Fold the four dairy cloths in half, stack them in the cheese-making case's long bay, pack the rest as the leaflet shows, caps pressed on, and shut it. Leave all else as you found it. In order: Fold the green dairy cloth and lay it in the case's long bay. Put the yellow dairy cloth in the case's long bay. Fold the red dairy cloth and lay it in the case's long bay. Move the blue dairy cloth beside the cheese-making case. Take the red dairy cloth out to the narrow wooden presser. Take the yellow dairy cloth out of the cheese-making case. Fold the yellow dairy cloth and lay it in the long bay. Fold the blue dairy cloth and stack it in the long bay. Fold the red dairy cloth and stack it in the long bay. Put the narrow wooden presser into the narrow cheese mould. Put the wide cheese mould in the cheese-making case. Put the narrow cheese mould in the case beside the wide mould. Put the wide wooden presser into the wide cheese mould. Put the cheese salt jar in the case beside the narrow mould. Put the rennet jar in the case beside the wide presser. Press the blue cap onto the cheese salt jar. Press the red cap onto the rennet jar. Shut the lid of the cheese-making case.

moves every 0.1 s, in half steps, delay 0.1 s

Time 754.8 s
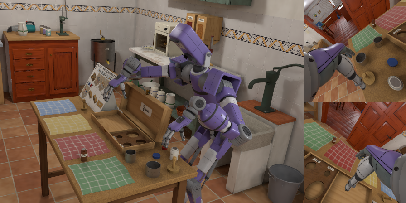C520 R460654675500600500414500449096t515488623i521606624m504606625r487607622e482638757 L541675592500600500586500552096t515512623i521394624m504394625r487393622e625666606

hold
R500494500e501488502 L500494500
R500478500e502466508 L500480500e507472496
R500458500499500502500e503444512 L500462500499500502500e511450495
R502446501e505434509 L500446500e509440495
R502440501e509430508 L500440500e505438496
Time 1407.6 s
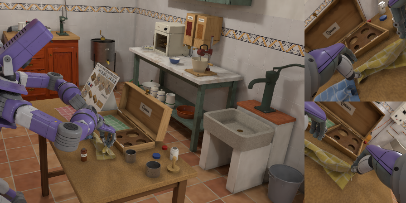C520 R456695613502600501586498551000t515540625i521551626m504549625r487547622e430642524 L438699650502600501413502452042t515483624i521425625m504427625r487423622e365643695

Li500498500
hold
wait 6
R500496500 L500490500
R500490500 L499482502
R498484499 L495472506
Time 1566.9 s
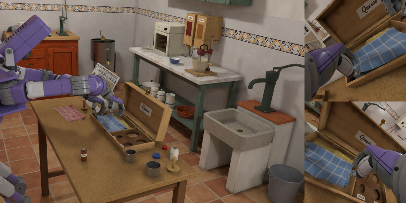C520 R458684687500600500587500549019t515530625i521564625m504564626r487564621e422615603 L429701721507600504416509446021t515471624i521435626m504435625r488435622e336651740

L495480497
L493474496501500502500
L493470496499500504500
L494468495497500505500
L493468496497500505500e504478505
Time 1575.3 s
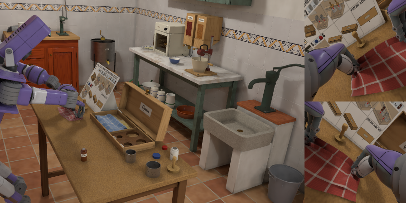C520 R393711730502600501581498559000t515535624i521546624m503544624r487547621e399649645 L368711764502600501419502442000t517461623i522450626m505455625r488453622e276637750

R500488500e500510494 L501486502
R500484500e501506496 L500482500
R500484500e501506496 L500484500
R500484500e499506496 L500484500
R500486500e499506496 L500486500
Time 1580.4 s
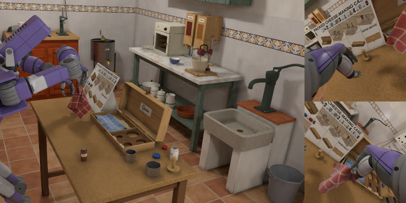C520 R400647719507599491584499554000t515536624i521547625m503544624r487547621e404606640 L369686760515599495423509436032t515477625i521430625m504430625r487430622e268629748

R516448485495504497500e488454489 L512486486498498492500
R518450482494504495500e490458486 L512486484496496493500
R521458479493504496500e495474489 L515486479495496491500
R525464478491504497500e495478491 L519484473495496489500
R528476475488506495500 L522488468494494485500
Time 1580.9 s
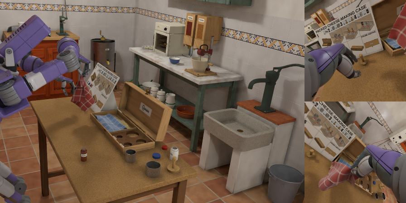C520 R405635714509598485586500551000t515536624i521547625m503544624r487547621e402595637 L373682755522597493426512434032t515477625i521430625m504430625r487430622e269629748

R531480472486508496500 L523488464491494484500
R533486471484508496500 L525488459490492482500
R535490471484508494500 L528490454490492482500
R535494469486508494500 L530490454492492481500
R536496466486508494500 L528490454492492481500
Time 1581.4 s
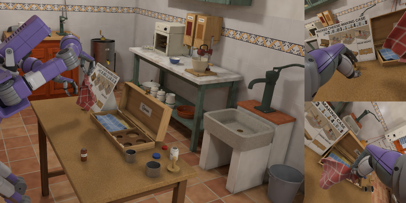C520 R414630706512595471589503545000t515536623i521547625m503544624r487547621e401592635 L380679744537592487433517428032t515477625i521430625m504430625r487430622e271631749

R536496466484508494500 L529490452490492482500
R536496468484508494500 L529490452490492482500
R538496468484510494500 L531490451490492482500
R538496466486510494500e502490491 L532490453492492481500e540520509
R536496466486508494500e497482488 L530490454492494481500
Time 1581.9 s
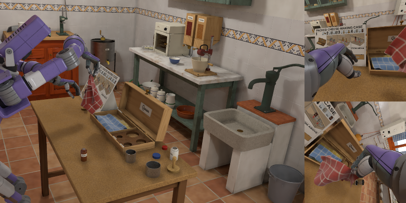C520 R424629697513589457593504537000t515536623i521547625m503544624r487547621e402592634 L389676732553583484442522422032t515477625i521430625m504430625r487430622e279636751

R538494466484508494500e493480492 L531490451492494481500
R536496466484508494500e496488495 L529492450490492482500
R536496468486508494500e501496496 L530490454490492482500
R538496468486508496500e503500495 L532490453490492482500
R538496466484508496500 L531490451490492482500
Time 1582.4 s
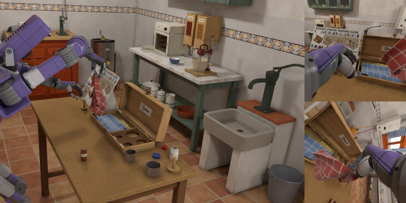C520 R434628687514582444595504529000t515536623i521547625m503544624r487547621e402589632 L397672719568571482452525416032t515477625i521430625m504430625r487430622e291644752

R538496466484508494500 L531492449492492481500
R538498466484508494500 L531492451492492481500
R538498466486508494500 L531492451490492482500
R538496466486508494500 L531490451490492482500
R536496466484508494500 L531490451492492481500e562544469
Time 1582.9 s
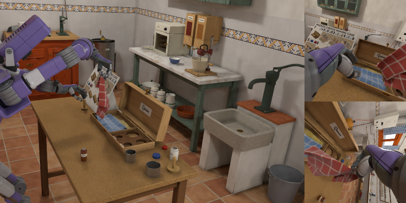C520 R444626678512573433598503522000t515536623i521547625m503544624r487547621e403590631 L406669706580557482462524411032t515477625i521430625m504430625r487430622e307656748

R536496466484508494500 L531492451492492481500e561540465
R536498468486508494500 L531492451492492481500e559540461
R538496468486508494500 L531490451490492482500e558540458
R535498469486508496500 L529492456491494484500e550534458
R529496472488506495500 L524494462494494485500e541526463
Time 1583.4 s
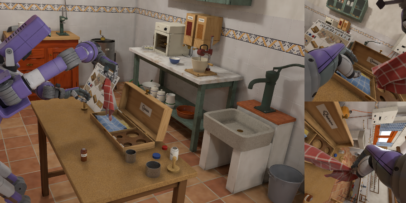C520 R454625668510562422599501514000t515536623i521547625m503544624r487547621e404591630 L415666693589542484473523407032t515477625i521430625m504430625r487430622e322667738

R520498482491504497500 L517496472495496489500
R513500488 L511496482498498492500
R505500496498502499500 L506498492499498496500
hold
R500500500
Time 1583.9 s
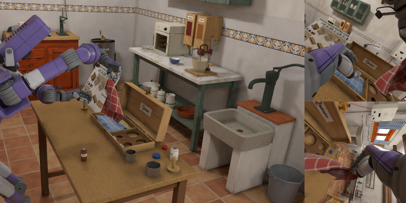C520 R457625665508558419599500510000t515536623i521547625m503544624r487547621e405593630 L418665687593535486477522405032t515477625i521430625m504430625r487430622e329672731

hold
hold
hold
hold
hold
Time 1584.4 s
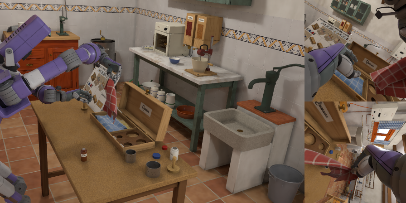C520 R458625664509557419599500510000t515536623i521547625m503544624r487547621e405593630 L418665688593535486477522405032t515477625i521430625m504430625r487430622e330672731

hold
hold
hold
hold
hold
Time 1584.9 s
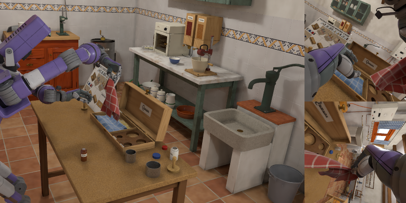C520 R458625664509557419599500510000t515536623i521547625m503544624r487547621e405593630 L418665688593535486477522405032t515477625i521430625m504430625r487430622e330672731

hold
hold
hold
hold
hold
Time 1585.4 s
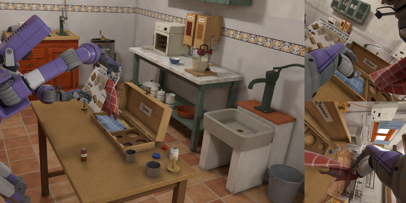C520 R458625664509557419599500510000t515536623i521547625m503544624r487547621e405593630 L418665688593535486477522405032t515477625i521430625m504430625r487430622e329672731

hold
hold
hold
hold
hold
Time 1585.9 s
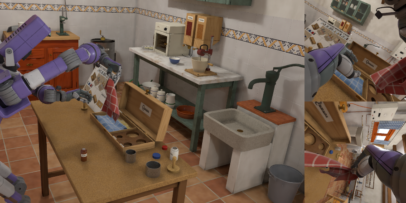C520 R458625664509557419599500510000t515536623i521547625m503544624r487547621e405593630 L418665688593535486477522405032t515477625i521430625m504430625r487430622e329672731

hold
hold
hold
hold
hold
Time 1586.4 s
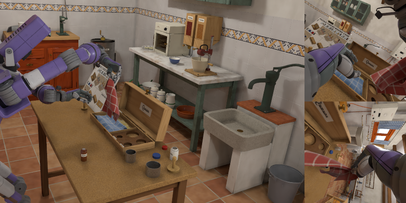C520 R458625664509557419599500510000t515536623i521547625m503544624r487547621e405593630 L418665688593535486477522405032t515477625i521430625m504430625r487430622e329672731

hold
hold
hold
hold
hold
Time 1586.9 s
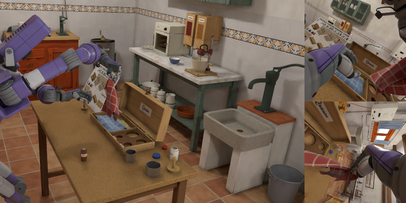C520 R458625664509557419599500510000t515536623i521547625m503544624r487547621e405593630 L418665688593535486477522405032t515477625i521430625m504430625r487430622e329672731

hold
hold
hold
hold
hold
hold
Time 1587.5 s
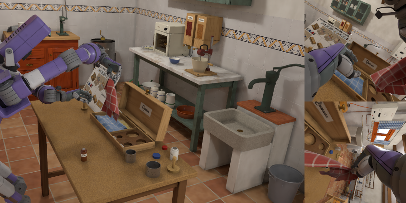C520 R458625664509557419599500510000t515536623i521547625m503544624r487547621e405593630 L418665688593535486477522405032t515477625i521430625m504430625r487430622e329672731

hold
hold
hold
L501498496498502499500t500498500i500502500m500502500r500502500
L504498493496504495500t501494499
L509496487494504493500t500498500
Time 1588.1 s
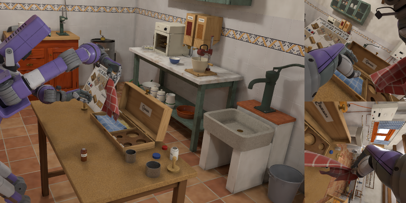C520 R458625664509557419599500510000t515536623i521547625m503544624r487547621e405593630 L418664687593534484477521405030t515476625i521431625m504431625r487431622e329672731

L511494482491506492500t500495499i500502500m500502500
L513494480491506490500t500501500i500501500m500501500
L511494480490506488500
L513492480490508488500m500499500e507502494
L513492480491508490500
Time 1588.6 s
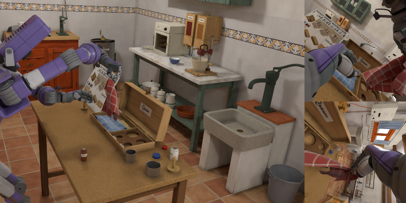C520 R458625664509557419599500510000t515536623i521547625m503544624r487547621e405593630 L421663682594524477473516405025t515473624i521433625m504433625r487432622e330674729

L513494480489508491500
L512494478488508489500
L512494478490508488500
L513494480491508490500e501516483
L513494480491508490500e498520480
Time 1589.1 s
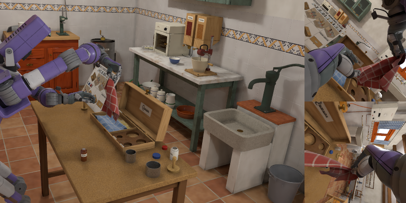C520 R458625664509557419599500510000t515536623i521547625m503544624r487547621e405593630 L425660676594513469467510406027t515474624i521433625m504432625r487432622e332676727

L513492480488508489500e498522478
L513494480488506489500e498520478
L513494480490506488500e499520477
L512494478490508488500e499520477
L514494477491508490500e499522475
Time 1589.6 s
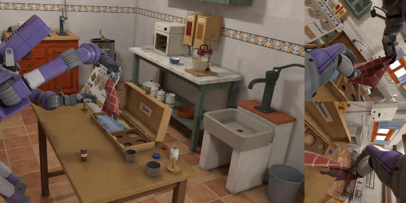C520 R458625664509557419599500510000t515536623i521547625m503544624r487547621e405593630 L428658670592500462462504408027t515474624i521433625m504432625r487432622e331681721

L515492479491508490500e497524468
L517494478491506490500e495528462
L520496477491504492500e500528456
L526496476494502495500e507522454
L531496476e518510461
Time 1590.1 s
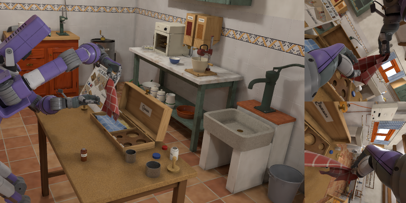C520 R458625664509557419599500510000t515536623i521547625m503544624r487547621e405593630 L433656664590490457457500410027t515474624i521433625m504432625r487432622e331688712

L533494478e527500471
L537494477e532496476
L539496476e532492476
L539496478
L538496480
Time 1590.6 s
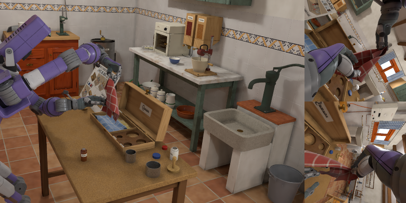C520 R458624664509557419599500510000t515536623i521547625m503544624r487547621e405593630 L442655657590489457457500410027t515474624i521433625m504432625r487432622e338688703

L535496483500500500500
L529494485
L522496489
L515498494
hold
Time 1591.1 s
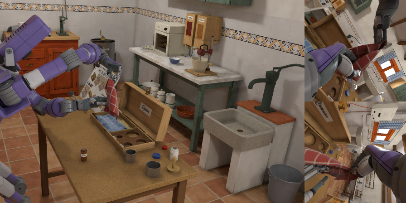C520 R458625664509557419599500510000t515536623i521547625m503544624r487547621e405593630 L450654653590489457457500410027t515474624i521433625m504432625r487432622e344686697

L502500499
hold
hold
hold
hold
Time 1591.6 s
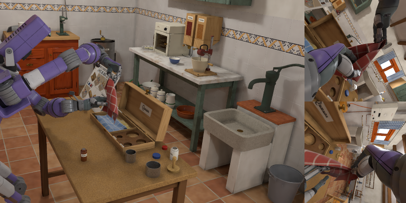C520 R458625664509557419599500510000t515536623i521547625m503544624r487547621e405593630 L451654653590489457457500410027t515474624i521433625m504432625r487432622e345685697

hold
hold
hold
hold
hold
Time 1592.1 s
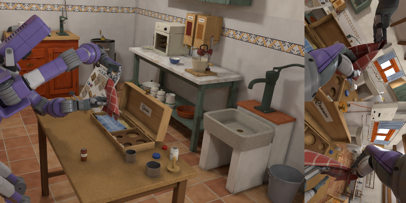C520 R458625664509557419599500510000t515536623i521547625m503544624r487547621e405593630 L451654653590489457457500410027t515474624i521433625m504432625r487432622e345685697

hold
hold
hold
hold
hold
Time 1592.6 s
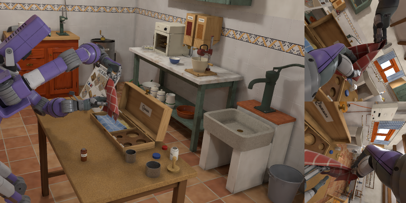C520 R458625664509557419599500510000t515536623i521547625m503544624r487547621e405593630 L451654653590489457457500410027t515474624i521433625m504432625r487432622e345685697

hold
hold
Lt500496500i500504500m500505500r500505500
hold
Lt500496500i500504500m500505500r500506500
Lt500496500i500504500m500505500r500506500
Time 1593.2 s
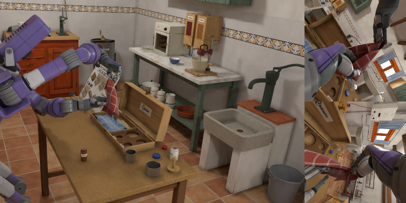C520 R458625664509557419599500510000t515536623i521547625m503544624r487547621e405593630 L451654653590489457457500410021t515471624i521435625m504435625r487435622e345685697

Li500504500m500505500r500506500
Lt500497500i500504500m500505500r500506500
Lt500496500i500505500m500505500r500506500
Li500505500m500505500r500506500
Lt500496500i500505500m500506500r500506500
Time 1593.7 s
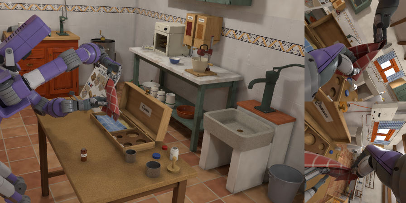C520 R458625664509557419599500510000t515536623i521547625m503544624r487547621e405593630 L451654653590489457457500410010t515467624i521441625m504443626r487444622e345685697

Lt500496500i500505500m500506500r500506500
Lt499496500i500505500m500506500r500506500
Lt499496500i500505500m500506500
Lt500495500i500506499
Lt500494500m500503499
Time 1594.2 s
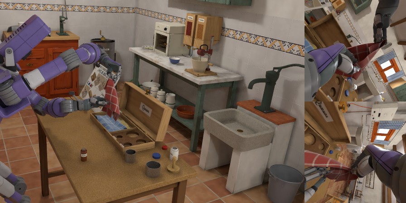C520 R458625664509557419599500510000t515536623i521547625m503544624r487547621e405593630 L451654653590489457457500410000t515462625i522448626m504451626r487453622e345685697

hold
Lt501486495i498509497m501505497
Lt503474489i497516493m501509495
Lt505464481i497522489m501512493
hold
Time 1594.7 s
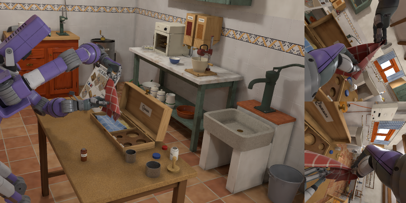C520 R458625664509557419599500510000t515536623i521547625m503544624r487547621e405593630 L451654653590489457457500410000t515461625i523449626m504451626r487453622e345685697

Lt505466483i494518491
Li496520490
Lt506467483
hold
hold
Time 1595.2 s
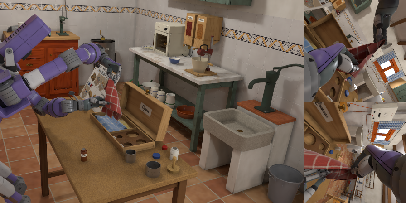C520 R458625664509558419599500510000t515536623i521548625m503544624r487547621e405593630 L451654653590489457457500410000t514459624i522450626m507451626r487453622e345685697

hold
hold
hold
hold
hold
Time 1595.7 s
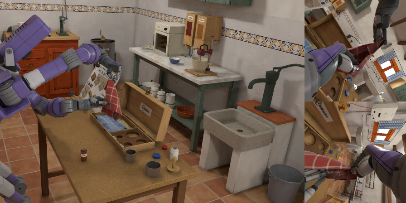C520 R458625664509558419599500510000t515536623i521548625m503544624r487547621e405593630 L451654653590489457457500410000t514459624i522450625m507451626r487453622e345685697

hold
hold
hold
hold
hold
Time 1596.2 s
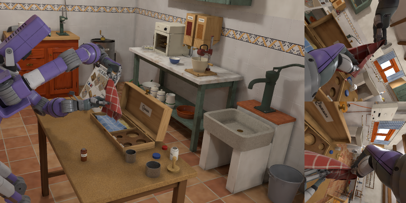C520 R458625664509558419599500510000t515536623i521547625m503544624r487547621e405593630 L451654653590489457457500410000t514459624i522450625m507451626r487453622e345685697

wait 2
R501498498504498501500 L500498500504502501500
R502498493509496503500 L498496501507504504500
R504498486514494506500 L496492501512504507500e507484525
R507498481519492507500 L496488501517504508500
R508498479521492506500 L499484502517506509500
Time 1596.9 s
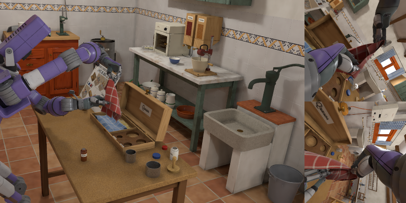C520 R458625663510563423599501513000t515536623i521547625m503544624r487547621e407591626 L450653653589494455455503411000t513459624i522450626m507451627r487453622e346684700

R508498479523492508500 L499484502518506511500
R508498479523494508500e514488442 L496484501520506511500
R510498476523492508500e513488444 L496486501520506511500
R508498479523492508500 L497484503519506509500
R510500476523492508500 L497484503519506509500
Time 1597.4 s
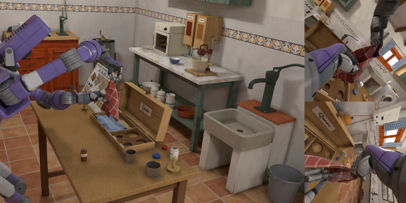C520 R460625658510577438598504521000t515536623i521548625m503544624r487547621e411588610 L449650654586510450449514415000t513459624i522450626m507451627r487453622e349678707

R510498476523492508500 L496484501520506511500e514464527
R510498476523492508500 L498484501520506511500e516462526
R508500479523492508500 L498484501520506511500e513464523
R508500479523492508500 L499486502520506511500e513466521
R510500476523492508500 L496484501520506511500e512464519
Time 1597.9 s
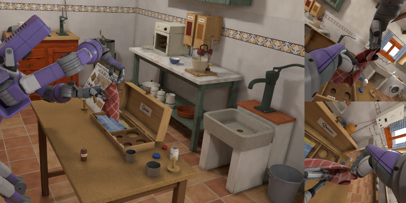C520 R463625653509590456596505529000t515536623i521548625m503544624r487547621e414589594 L449646654582527449443524421000t513459624i522450626m507450627r487453622e352669713

R510500476523492508500 L496486501520506511500e512464519
R510500476523492508500 L498484501520506511500e513462517
R510500476523492508500 L498486501520506511500e513462515
R510500476525492507500 L496484501519506509500e511462516
R510500476523490508500 L496484501519506509500
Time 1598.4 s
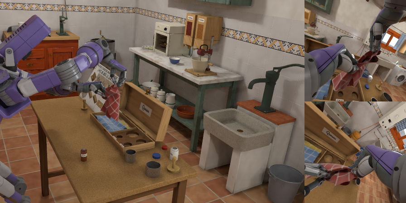C520 R465625647505597477593504537000t515536623i521547625m503544624r487547621e416593580 L448643654576544451436532430000t513458624i522450626m507450627r487453622e356660718

R510500476523490508500 L498484501520506511500
R510500478524492510500 L498484501520506511500
R510502478523492508500 L498486499520506511500
R508502479523492508500 L498486501520506511500
R504504484521494506500 L498486501520506511500
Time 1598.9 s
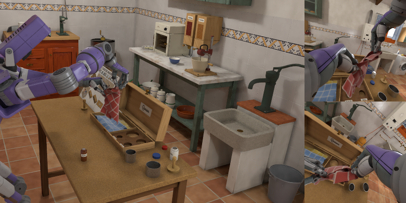C520 R467625642499600498589502545000t515536623i521547625m503544624r487547621e415600567 L447640655569559457430538440000t513458624i522450626m507450627r487453622e359650720

R501504489517496508500 L498486501520506511500e509452508
R498504492512496507500 L497486503520506511500e508454506
R496504495511498507500 L497484505522506512500
R493506498511498507500 L499484502522508512500
R493504498511498507500 L498484501522508512500
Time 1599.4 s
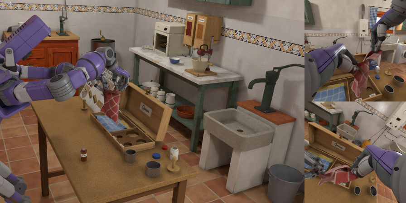C520 R467626640492599513587500549000t515536623i521547625m503544624r487547621e414605560 L446637656560572466423540451000t513458624i522450626m507450627r487453622e361639721

R494506500510498505500 L496486501522508512500
R492506500510498505500 L497486503522506512500
R491506498511498507500 L499486502522506510500
R491504498511498507500 L499486502522506510500
R494506500511498507500 L499486502522506512500
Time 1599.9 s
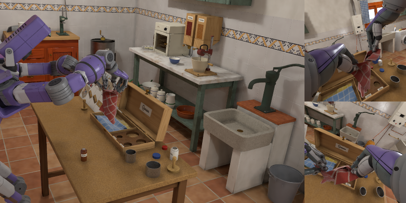C520 R465628640486597522586501551000t515536623i521547625m503545624r487547621e413608557 L445633657550584478416540465000t513458624i522450626m507450627r487453622e363629720

R494506500511498507500 L497486503522506512500
R493506498511498507500 L496486501522508512500e503458491
R491506498510498505500 L496488501522506512500
R491506498510498505500 L498486501522506510500
R494506500511498507500 L498486501522508510500
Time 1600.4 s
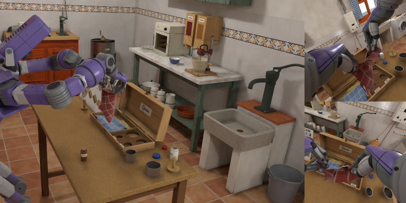C520 R462629640480593530585501552000t515536623i521547625m503545624r487547621e412610554 L443630658539592494410537478000t513458624i522450626m507449627r487453622e364619717

R494506500511498507500 L499486502522508512500
R494506500512498507500 L497488503522506512500
R491506498511498507500 L496488501522506512500
R491506498511498507500 L498486501522506512500
R494506500510498505500 L498488501522506510500
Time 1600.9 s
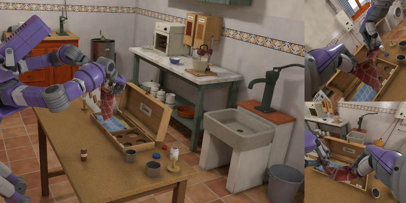C520 R460630640474588539584501554000t514536623i521547625m503545624r487547621e411613551 L442627659529595510405530491000t513457624i522450626m507449627r487453622e366611713

R494506500510498505500 L496488501522508510500
R492506500511498507500 L497488503522508510500
R491506498511498507500 L498488501522506512500
R493506498510498505500 L498488501522506512500
R493508498510498505500 L498488501520506513500e498472480
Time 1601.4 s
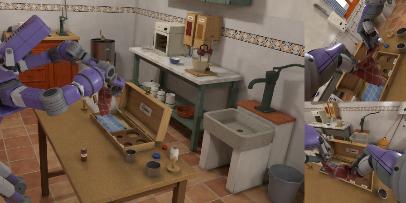C520 R458632641468583546583501556000t514536623i521547625m503545624r487547621e410616548 L441624660521594528402521502000t513457624i522450626m508449627r487453622e367605707

R494508500511498507500 L497488503522506512500e494462479
R494506500511498507500e493504490 L497488503522508510500e491454478
R493506498511498507500 L496488501522508510500e489456478
R493506498510498505500 L497488503522506510500e490458474
R495508497510498505500 L497490503520506511500e491464476
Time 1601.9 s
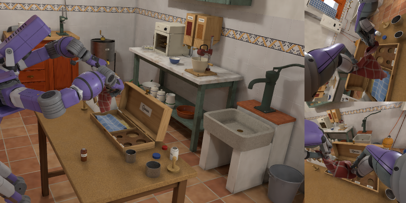C520 R456633641462576553582500557000t515536623i521547625m503545624r487547621e408618546 L440621661513588545401509511000t513457624i522450626m508449627r487453622e365595701

R495508497507498504500 L497490503515506510500e494474479
R497506497505498503500 L497490503512504507500e494480485
R499506498 L497494505509502503500e495484489
R501504498501500502500 L499496504
hold
